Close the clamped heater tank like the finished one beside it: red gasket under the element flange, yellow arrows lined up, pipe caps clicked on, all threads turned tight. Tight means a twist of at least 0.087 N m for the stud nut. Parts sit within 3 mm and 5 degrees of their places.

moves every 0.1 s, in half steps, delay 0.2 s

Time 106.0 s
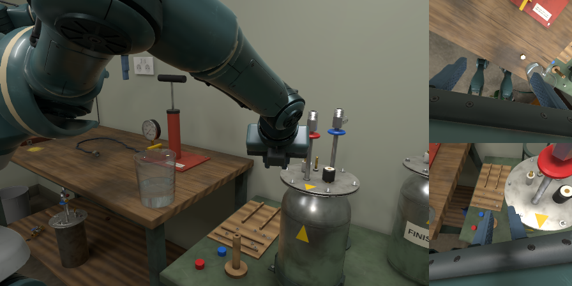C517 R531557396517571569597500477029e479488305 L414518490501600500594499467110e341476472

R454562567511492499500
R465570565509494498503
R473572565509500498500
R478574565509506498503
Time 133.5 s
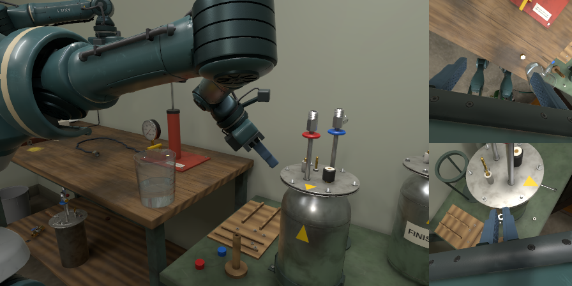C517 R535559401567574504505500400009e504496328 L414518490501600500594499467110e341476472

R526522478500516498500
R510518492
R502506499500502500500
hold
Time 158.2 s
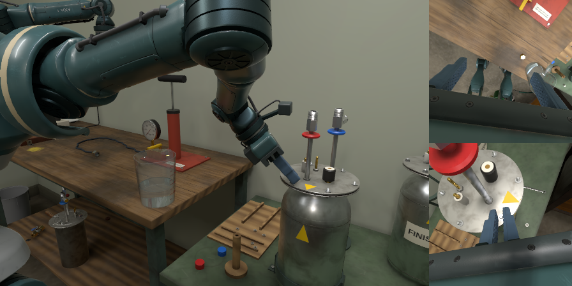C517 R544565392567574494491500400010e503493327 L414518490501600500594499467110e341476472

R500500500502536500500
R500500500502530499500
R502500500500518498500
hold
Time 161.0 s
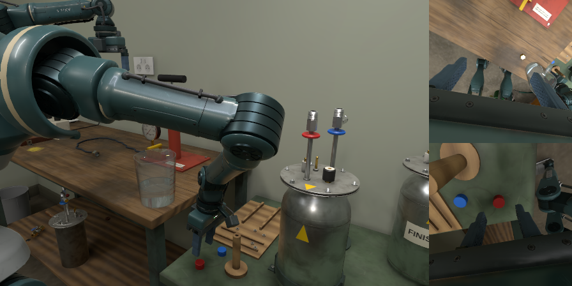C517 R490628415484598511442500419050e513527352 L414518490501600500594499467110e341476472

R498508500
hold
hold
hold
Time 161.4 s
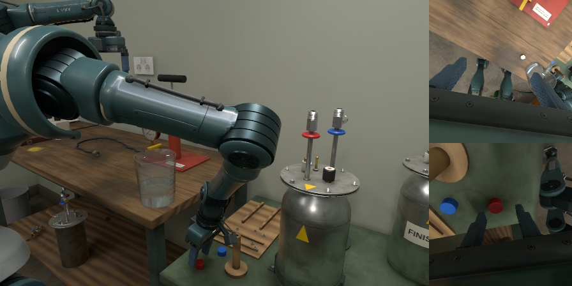C517 R489635415479597515441500419050e512531354 L414518490501600500594499467110e341476472

hold
R502512509500500500492
R502526515500498500490
R501530513
R499526506
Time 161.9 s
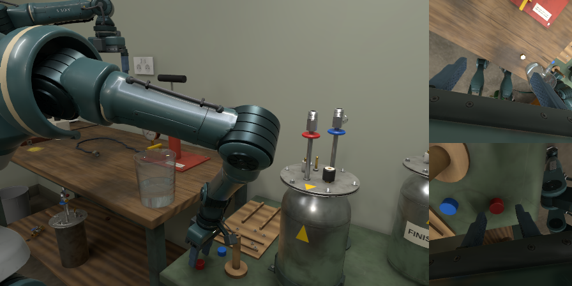C517 R489636417479597515441500419045e512531354 L414518490501600500594499467110e341476472

R500516502
hold
hold
R500500500500500500460
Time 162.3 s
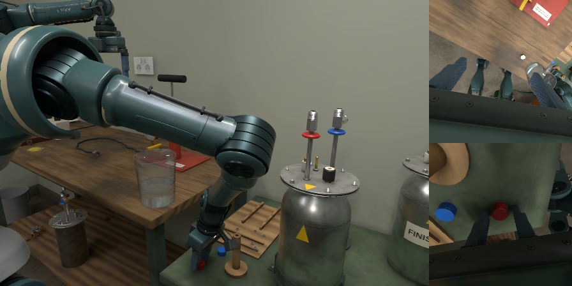C517 R489641418479597515442500419040e511536357 L414518490501600500594499467110e341476472

hold
hold
hold
hold
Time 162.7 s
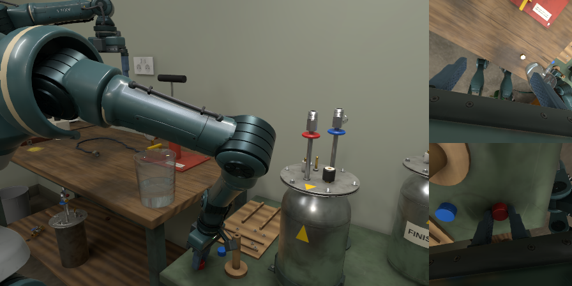C517 R489641418479597515442500419026e511536357 L414518490501600500594499467110e341476472

hold
R500480500500504500500
R502456500500508500500
R507432498500516500500
R512414495500526500500
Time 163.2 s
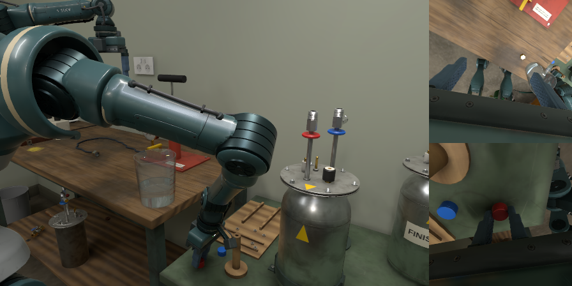C517 R489638418479597515440500420026e512535356 L414518490501600500594499467110e341476472

R523402491500534500500
R530396489500536500500
R534396486500536500500
R537398484500536500500
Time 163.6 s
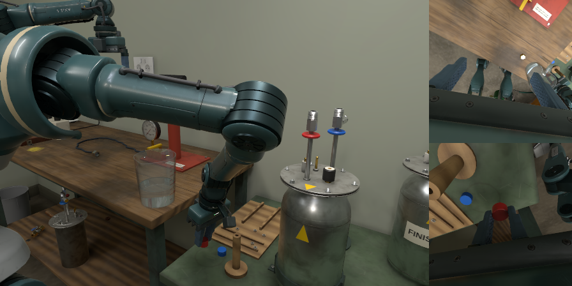C517 R493619416483597519425500434026e513522349 L414518490501600500594499467110e341476472

R541398483500536500500
R544400482500536500500
R546400483500536500500e467444449
R548400483500536500500
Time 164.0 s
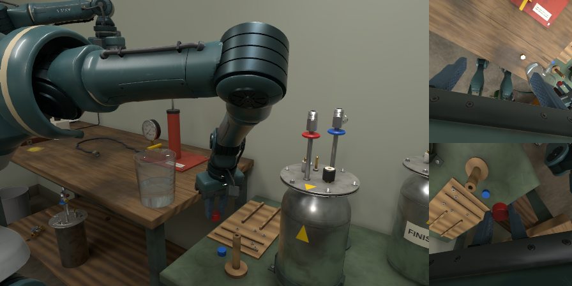C517 R501596413489597523410501456026e510504338 L414518490501600500594499467110e341476472

R549402485500536500500
R549402485500538500500
R551402486500538500500
R553402486500538500500
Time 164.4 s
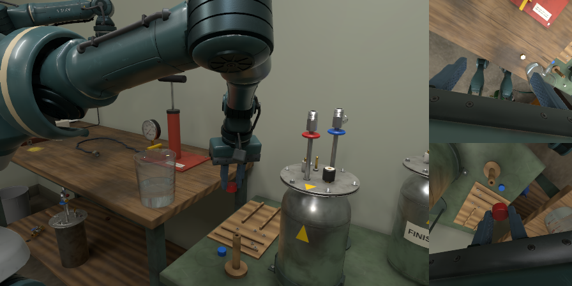C517 R511574409496597526402500483026e503493328 L414518490501600500594499467110e341476472

R557404487500538500500
R559406488498538500500
R561408486498538500500
R566412483500538500500
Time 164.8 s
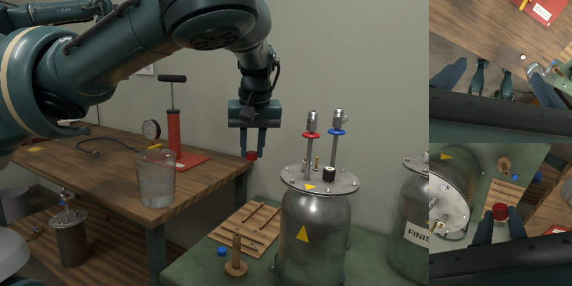C517 R523552406503597526401500512026e497487322 L414518490501600500594499467110e341476472

R573416481500536500500
R578422478499534498500
R582434477499532498500
R580448479500532498500
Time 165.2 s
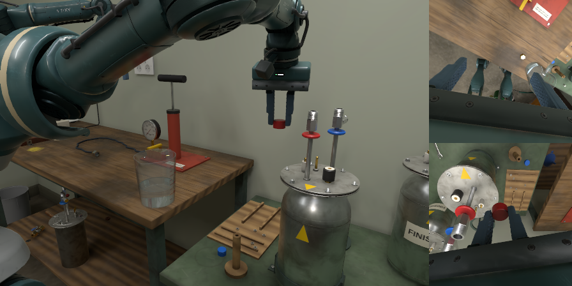C517 R537533402509597524408499538026e496485323 L414518490501600500594499467110e341476472

R558476483500526500500
R543500486497520495500
R517508496
R502502499500502498500
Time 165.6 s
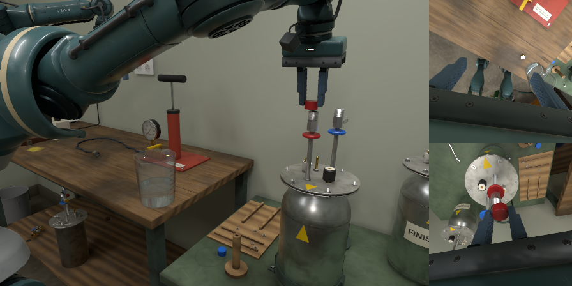C517 R551524398514597521418499557026e499484327 L414518490501600500594499467110e341476472

hold
hold
R498508501
R495514503
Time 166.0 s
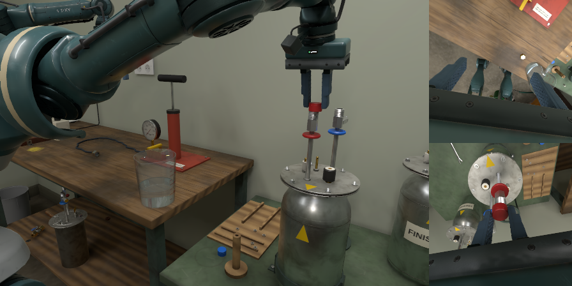C517 R553524397516597521419500559026e499484327 L414518490501600500594499467110e341476472

R495520503
R499524504
R501520502
R501522504
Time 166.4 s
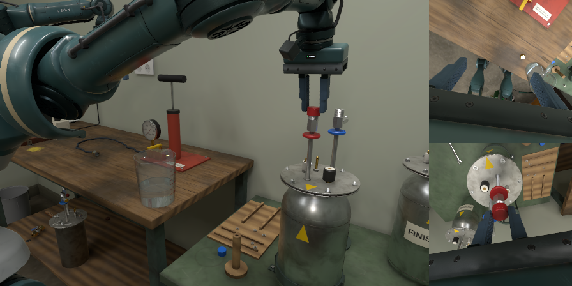C517 R552527397515597521419500559026e499484327 L414518490501600500594499467110e341476472

R501528504
R503534505
hold
R502532507
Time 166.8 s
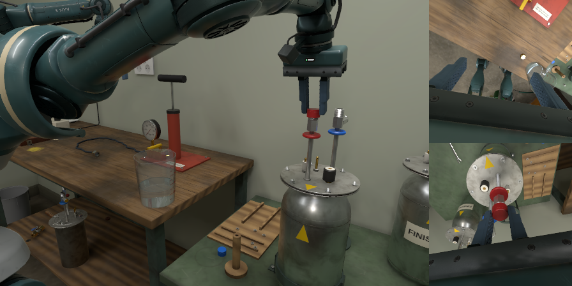C517 R552528397517596522419501559026e499484326 L414518489501600500594499467110e341476472

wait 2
R501520504
R501512504
R499504504
R499498504
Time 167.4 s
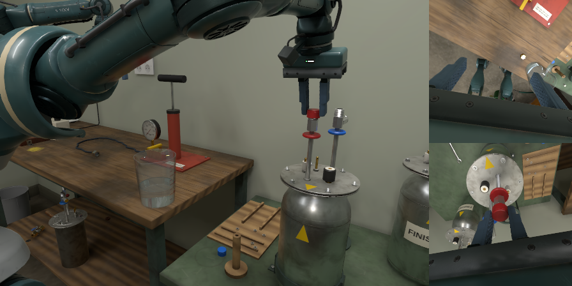C517 R552528397517596521419501559026e499485326 L414518490501600500594499467110e341476472

hold
hold
hold
R499500504502500500514
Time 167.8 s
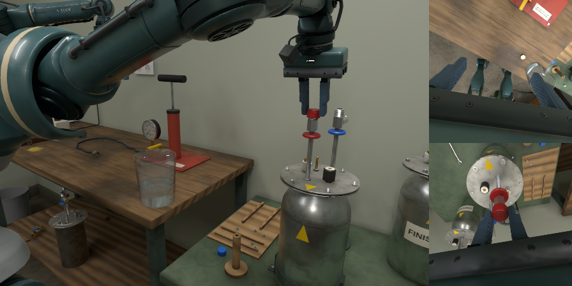C517 R552528397516597520419500559026e499485327 L414518490501600500594499467110e341476472

hold
hold
hold
R502498499
